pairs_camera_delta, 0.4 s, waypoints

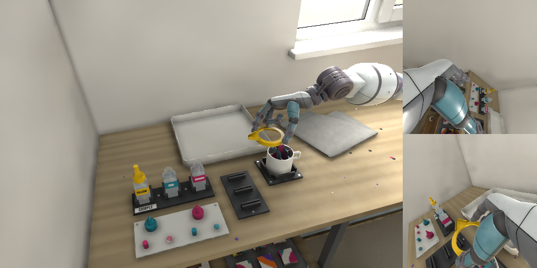R 222 -4 855, -43 90 -8, -79 -34 52, 59, tips 22 3 154, 22 110 155, 9 55 79. L 231 205 231, -21 -42 88, 83 -55 -6, 119, tips 21 13 152, 30 -130 154, 6 -130 154. Base. Camera 670, -6 -80 -59

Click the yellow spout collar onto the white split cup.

R: position x=+42 y=+20 z=+4 rotation rx=-0.3 ry=-1.5 rz=-1.9 grip=-15 thumb thumb_x=+2 thumb_y=+42 thumb_z=-4 index index_x=+3 index_y=-42 index_z=-5 middle middle_x=+0 middle_y=+0 middle_z=+0 | L: position x=+0 y=+0 z=+0 rotation rx=-0.1 ry=+0.0 rz=-0.1 | base forward=+0 left=+0 turn_left=+0.0
